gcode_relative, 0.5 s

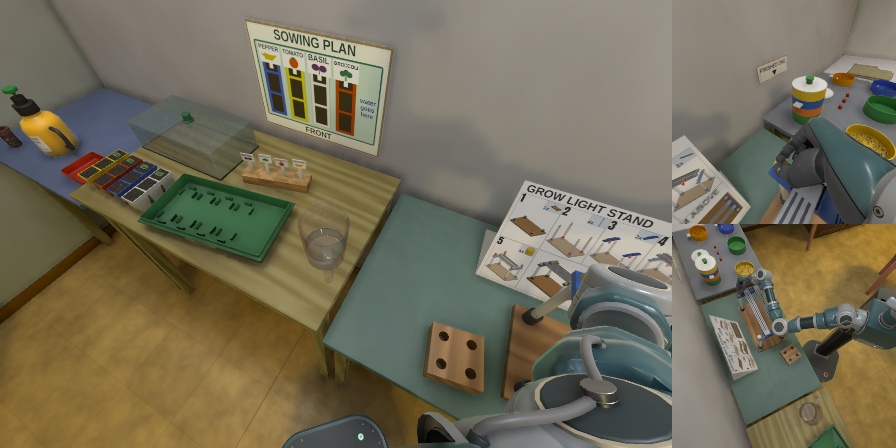R 16 -803 271, 57 -24 -78, -38 -92 0, 0, tips 15 38 124, 17 51 125, 6 43 74, -10 40 66, -22 39 59. Base. Head -15 52. Camera 123 -26 737, 59 -15 -79, -26 -97 0

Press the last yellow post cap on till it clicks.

G91 G1 X-1.9 Y1.9 Z-24.2
M100 (thumb) 1.2 9.4 -2.7
M100 (index) 1.9 -10.1 -3.5
M100 (middle) 0.0 0.0 -3.1
M100 (ring) 0.1 0.4 -2.1
M100 (little) 0.5 1.1 -1.6
